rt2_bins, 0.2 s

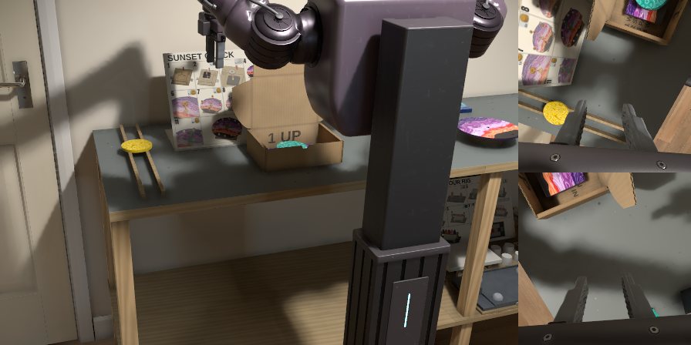R 536 -234 249, 10 0 -100, 96 -26 10, 39. L 535 230 300, 10 1 -99, -96 -26 -10, 41. Base. Camera -1047 589 695, 87 -27 -41, -29 -96 2

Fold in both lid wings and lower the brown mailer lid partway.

0 128 129 128 128 128 128 164 128 129 128 128 128 128 161 130 123 131
